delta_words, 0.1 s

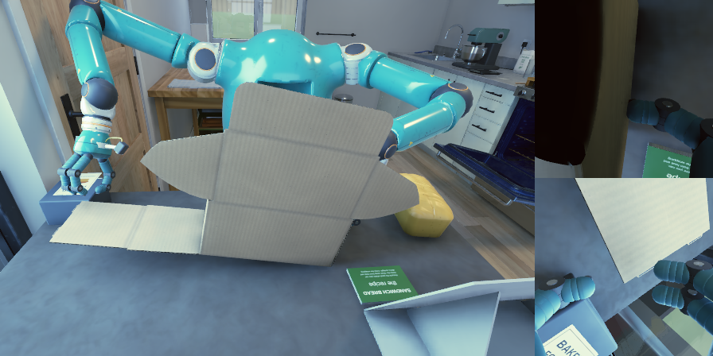R -401 382 553, -9 86 -50, -15 -50 -85, 46, tips 0 -32 129, 12 31 131, -12 31 131. L 163 449 534, -31 95 -3, 95 31 9, 5, tips 0 10 125, 12 -12 129, -12 -12 129. Base. Camera 498, 2 50 86, 100 -4 0

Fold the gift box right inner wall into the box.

R down 41 near 8 tipnear 3 close 1t500500500i500500500m500500500 L down 12 tipaway 1 close 5t500491496i500512495m500512495 B500500500
